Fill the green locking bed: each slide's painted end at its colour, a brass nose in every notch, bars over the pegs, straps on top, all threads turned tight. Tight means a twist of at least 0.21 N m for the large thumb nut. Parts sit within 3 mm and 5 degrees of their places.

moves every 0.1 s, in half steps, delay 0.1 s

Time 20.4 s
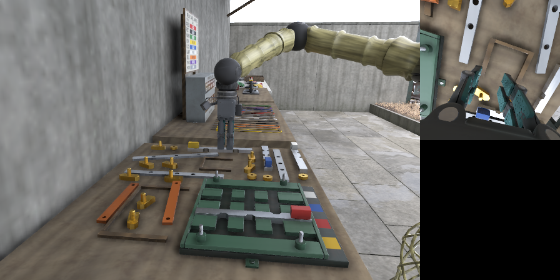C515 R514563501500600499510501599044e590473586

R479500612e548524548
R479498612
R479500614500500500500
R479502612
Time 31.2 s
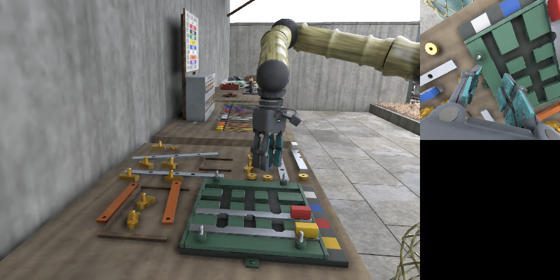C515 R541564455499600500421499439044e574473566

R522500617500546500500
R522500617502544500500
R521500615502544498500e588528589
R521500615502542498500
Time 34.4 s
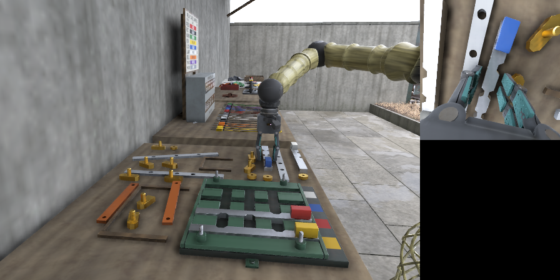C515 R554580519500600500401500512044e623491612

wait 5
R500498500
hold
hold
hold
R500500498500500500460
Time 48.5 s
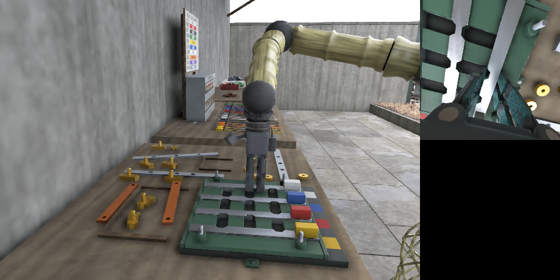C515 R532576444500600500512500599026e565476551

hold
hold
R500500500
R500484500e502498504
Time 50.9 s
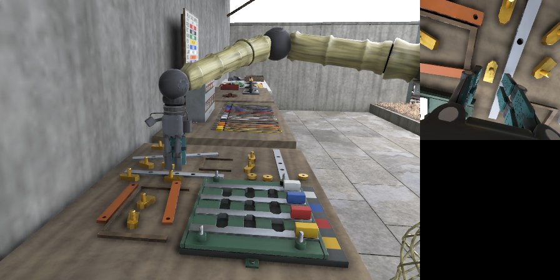C515 R475571471500600500514500599044e562483548

hold
R500510498502502500481
R500520498
R500526498
R502524498
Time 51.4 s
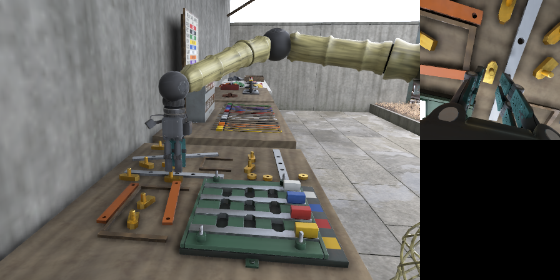C515 R475573470500600501515499599027e561483547

R502520498
R500514498
R500508498
R500504498
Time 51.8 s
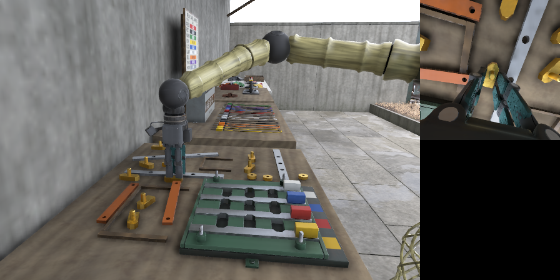C515 R475578470500600501515499599025e561486546

hold
R502500500
hold
hold
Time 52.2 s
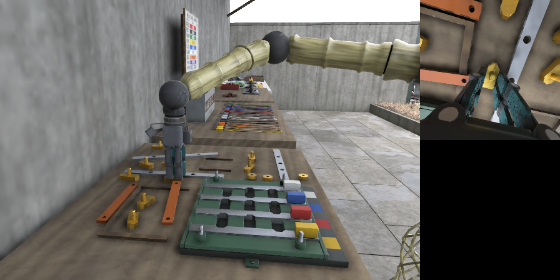C515 R475578470500600501515499599025e561486546

R500498498500500500475
hold
hold
hold
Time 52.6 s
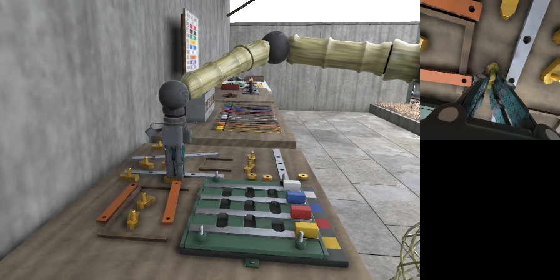C515 R475578470500600501515499599012e560486546

R500496500
R502480500
R504456498500498500500e505488508
R513432489500492500500
R526422478502482500500
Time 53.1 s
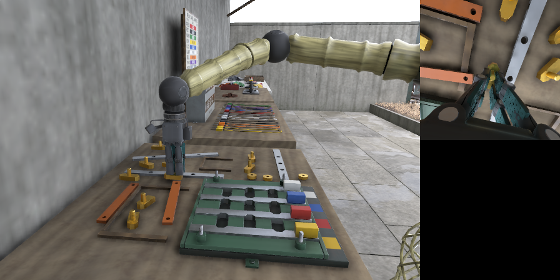C515 R475574470500600500515500599011e561484547

R539434465504460498500
R551456456506440498500
R554478453506432498500
R553490456506430496500
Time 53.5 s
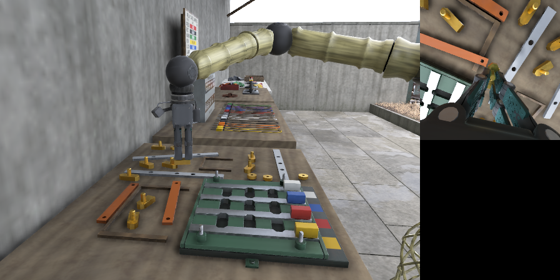C515 R483561463500600503486497599011e562477547

R551496458505430494500
R549498458505430494500
R549498458505430494500
R551498456505430494500e493502483
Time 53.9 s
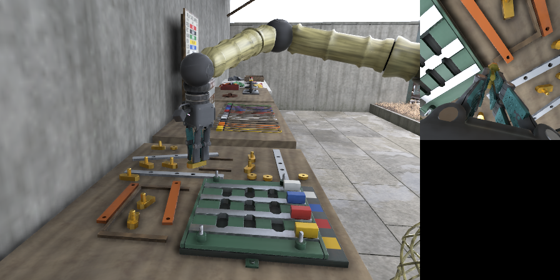C515 R494560454501600508437495578011e562475544

R553500456505432492500
R554506453505432492500
R554518453503438492500
R549528458503450492500
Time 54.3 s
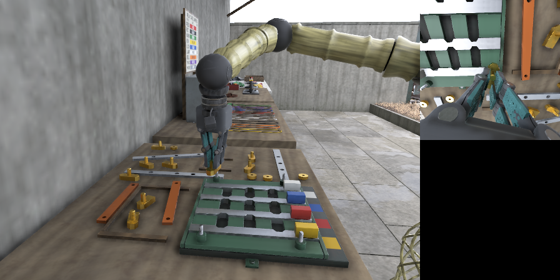C515 R505560444501599512407497536011e560475540

R530534473502472494500
R513534489500490498500
R502522500
hold
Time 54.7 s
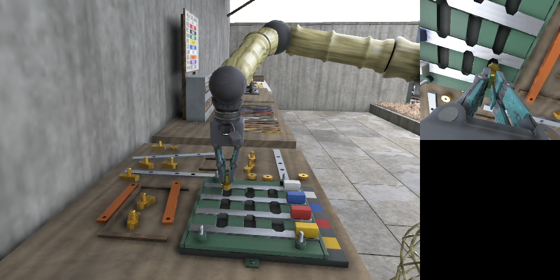C515 R512567438502599514401500512011e558478536

hold
hold
R502502498
R502506498498500500500
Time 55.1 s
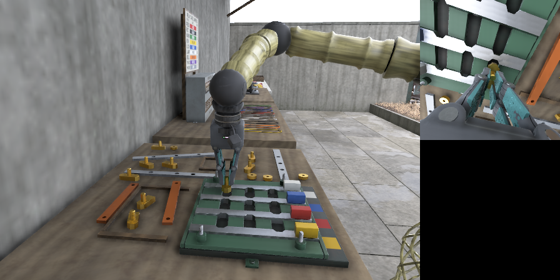C515 R512568438502599514401500512011e558478536

R500510498
R500510498
R500508496
R500504494498500502500
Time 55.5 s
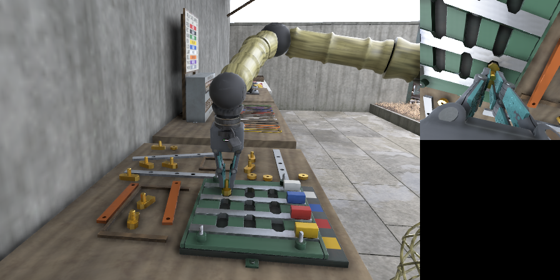C515 R512571438502599513401500512011e557480535

R502506496492500503500
R502510502486500501500
R500516506482500501500
R500516506482500501500
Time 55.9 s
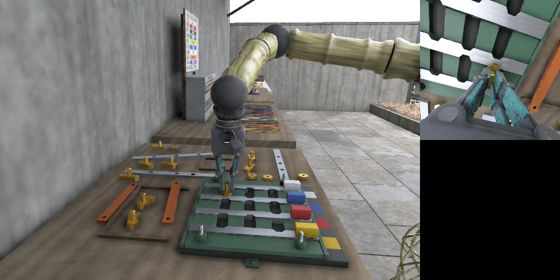C515 R512572438501600508401500512012e558481538

R502510504488500501500
hold
hold
hold
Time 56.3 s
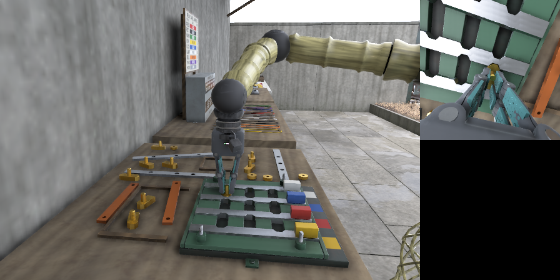C515 R512575438500600499401500512012e560484544

R500500500500500500514
hold
hold
hold
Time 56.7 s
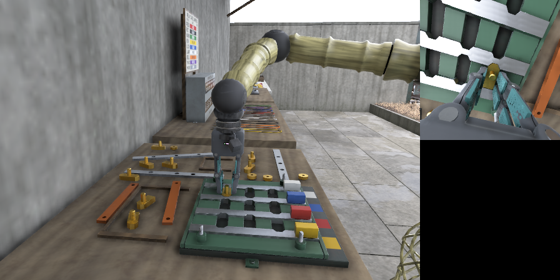C515 R512575438500600499401500512026e560485544

R500488500
R500470502e505494510
R507456517500502500500
R520452545500506500500
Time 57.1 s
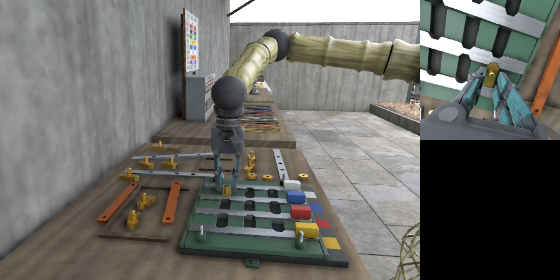C515 R512572439500600499401500512026e560484545

R530458570500510500500
R538476591500514500500
R540492601502518498500
R540498601502520498500
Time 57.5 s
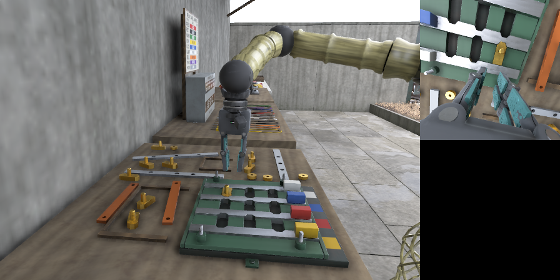C515 R518564453499600499402499519026e568479559

R540500601502522498500e562508589
R540500601502522498500e565512587
R540502601502522500500e571514586
R540502599502520500500
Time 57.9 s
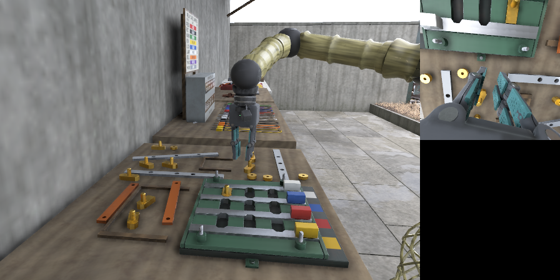C515 R528563477499600499407500536026e586481583

R538508591502516498500
R530514578502512498500
R520524553502508498500
R510532525
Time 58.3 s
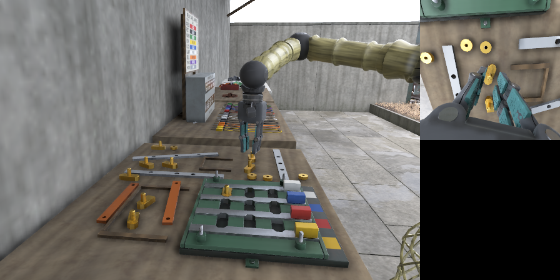C515 R535565494500600500411500546026e597483594

R503530508
hold
R502502498
hold
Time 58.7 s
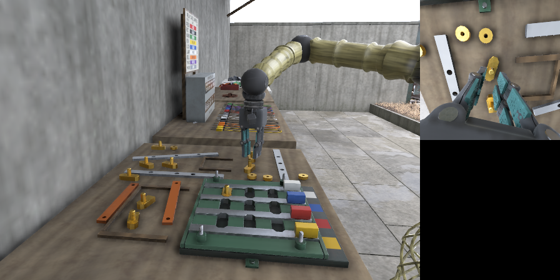C515 R536571498500600500412500547026e599486596

hold
R500510498
R500520498
R500524498
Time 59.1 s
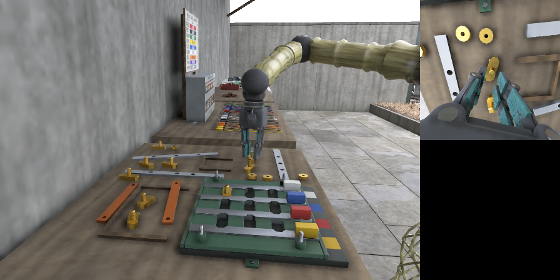C515 R537572498500600500412500547026e599486596

R500524500498498502500
R500520500
R502514500500500500500
R502510498
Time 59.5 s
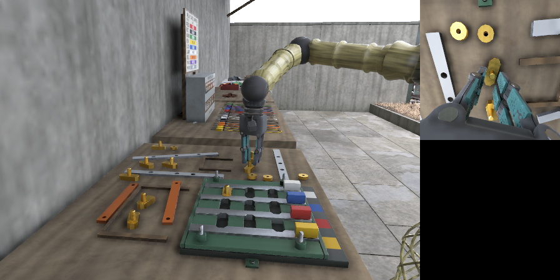C515 R536577498500600500411500546026e598487596

R500506498
hold
hold
R502500500500500500475
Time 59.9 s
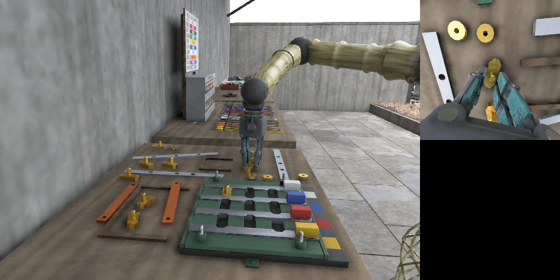C515 R536578498500600500412500547026e598488595

hold
hold
R500498498
R500496498
R500478498
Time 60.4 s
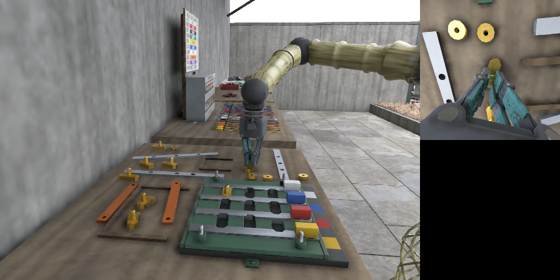C515 R537578498500600500412500547012e598488596

R500456496
R499432482500498500500e498480494
R495418462502496500500e482474481
R490432431504490500500
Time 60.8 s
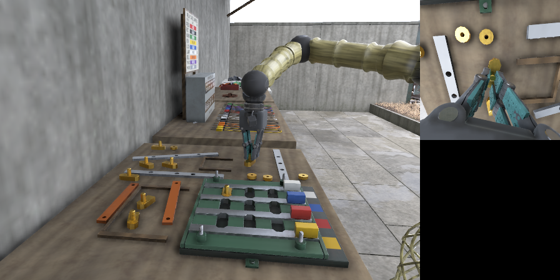C515 R536570497500600500411500546012e598485595

R486454405506484500500
R485478393508482499500
R485492389508480499500
R485498389508478497500e421486396
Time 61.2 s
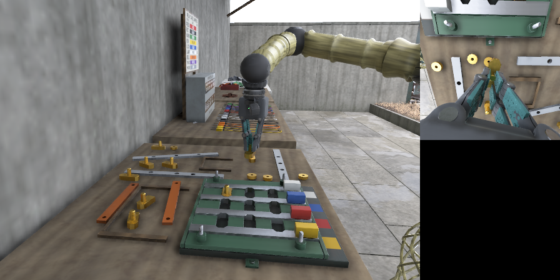C515 R533559478500600504407499537012e585477581

R485500389508476497500e427492394
R485502391508478497500e435492395
R487504395506482498500
R488514407504486500500
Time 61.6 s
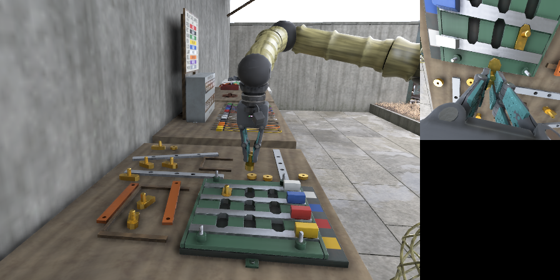C515 R530560455502599511402499521012e568474558

R490524427504488500500
R495532458
R499534486
R500522500
